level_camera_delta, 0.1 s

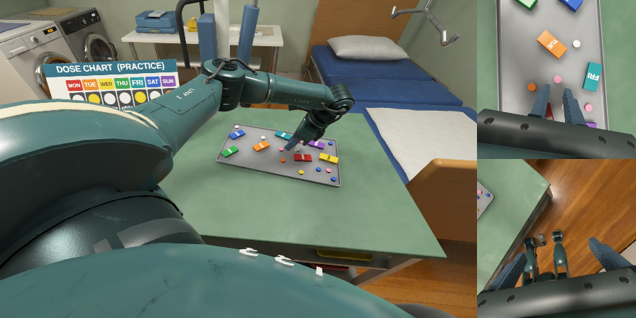R 372 152 38, 0 100 0, 71 0 -71, 110. L 175 449 491, -36 91 21, 51 0 86, 25. Base. Head 45 47. Camera 497, 0 73 68, 100 0 0

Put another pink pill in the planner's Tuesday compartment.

R500500500 L490507507500500500500 B500500500
